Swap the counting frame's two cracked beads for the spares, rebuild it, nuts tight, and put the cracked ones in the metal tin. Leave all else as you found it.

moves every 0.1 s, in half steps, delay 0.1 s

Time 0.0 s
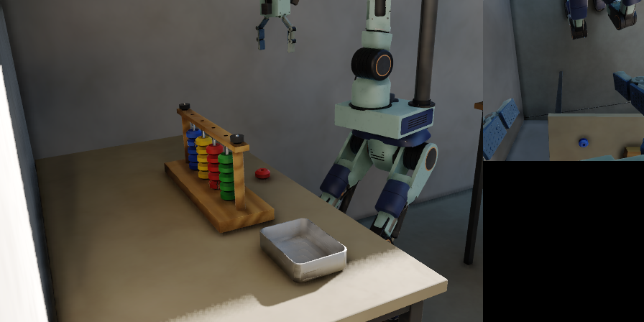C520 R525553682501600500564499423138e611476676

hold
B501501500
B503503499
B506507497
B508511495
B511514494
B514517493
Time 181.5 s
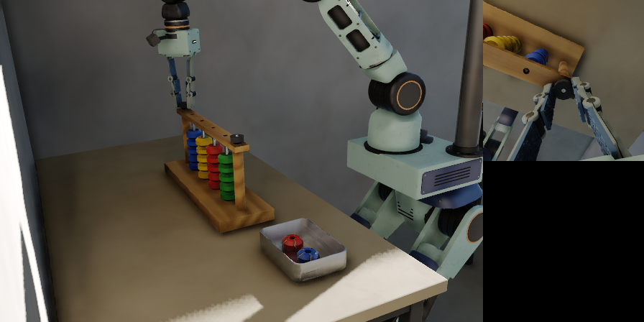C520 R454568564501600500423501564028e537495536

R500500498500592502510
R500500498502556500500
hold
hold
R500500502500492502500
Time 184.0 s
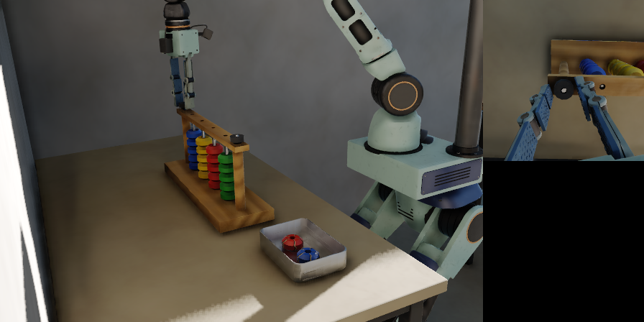C520 R454568564500600500580500440038e541491552

R500500500500392500500
R500500500500390500500
R500500500500390500500
R500500500500390500500
R500500502500396500500
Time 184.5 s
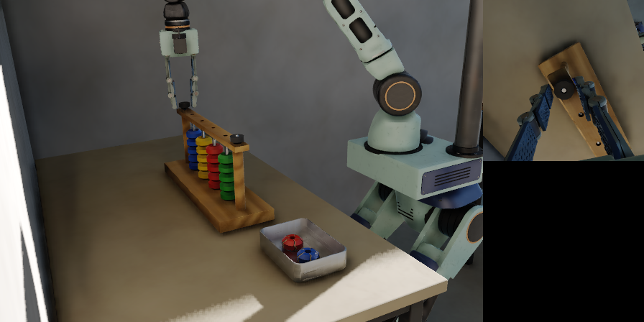C520 R454568564500600500592500538038e541491557

R500500500500410500500
R500500500502446500500
R500500500500482500500
R500500500500496500500
R500500500
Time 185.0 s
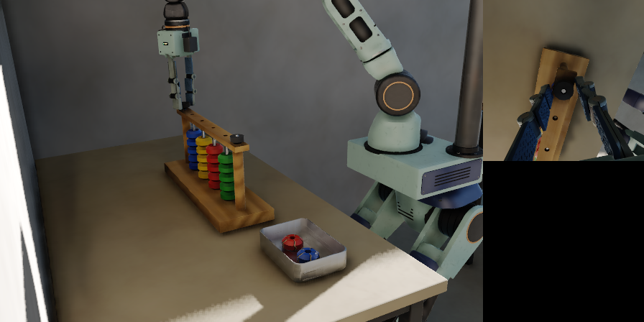C520 R454568564500600500560500580038e541491559

R500500498500500500482
hold
hold
hold
hold
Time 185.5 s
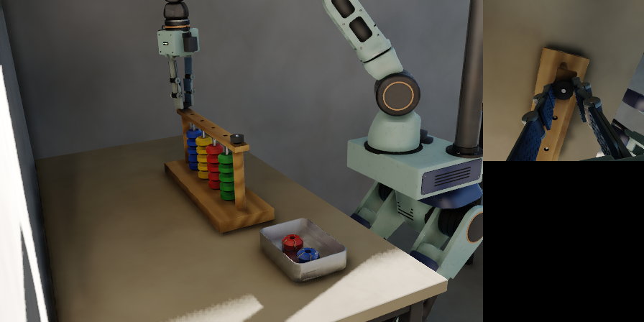C520 R454568564500600500559500581029e541491559

hold
R500500500500508500500
R500500500500540500500
R500500500500576500500
R500500500500598500500
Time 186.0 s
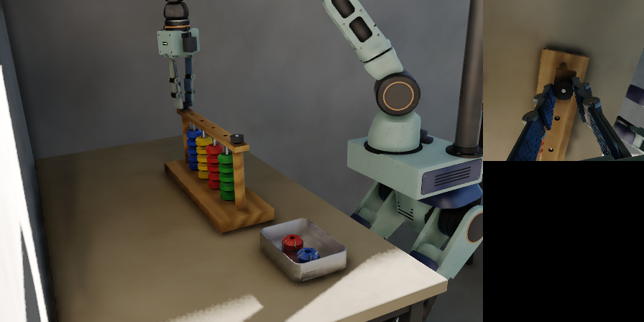C520 R454568564500600500575500567028e541491558

R500500500500608500500
R500500500500610500500
R500500498500610500500
R500500498498610500500
R498500498498610502500e499500476
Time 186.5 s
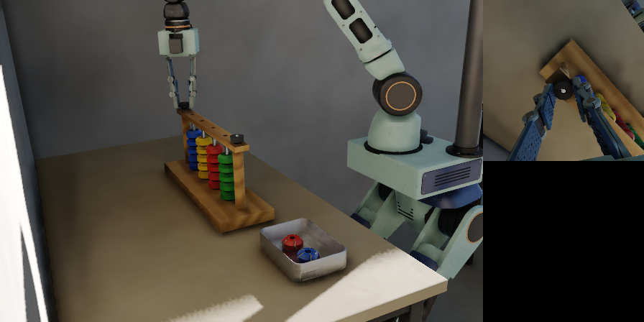C520 R454568564500600500596500472028e541491553

R498500498500610502500
R498500498500610500500
R498500500500610500500
R498500500500610502500
R498500500500610502500
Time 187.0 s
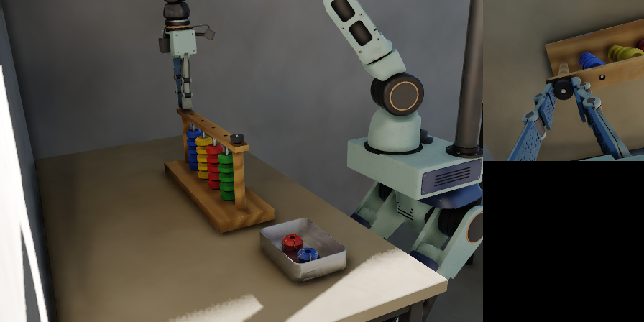C520 R454568564500600500523500403028e540491548

R498500500500610502500
R498500500500608502500
R498500500498610502500
R498500500498612502500
R498500500500610502500
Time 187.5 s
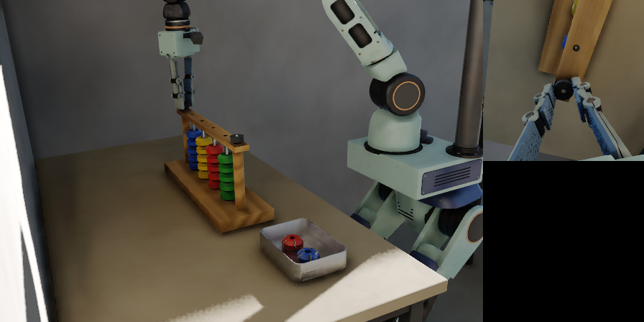C520 R454568564500600500428500431028e539493543

R498500500500608502500
R498500500500612502500
R498498500500610502500
R500498500500610504500
R500498500500610504500
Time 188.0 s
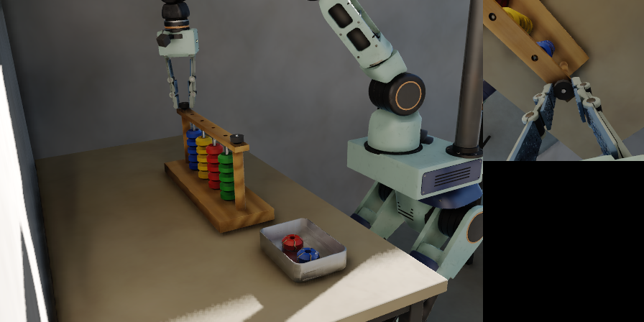C520 R454568564501600500404501527028e537494538

R500498500500608502500
R500498500500602502500
R500498500502592502510
R500498500502556500500
R500498500500520500500
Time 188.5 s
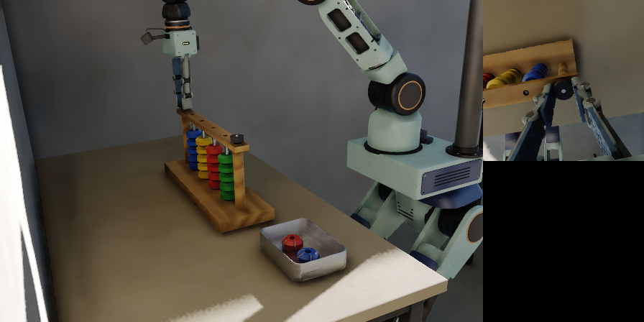C520 R454568564500600500463500593028e536496533

hold
hold
hold
R500502500502494500500
R502502500502460500500
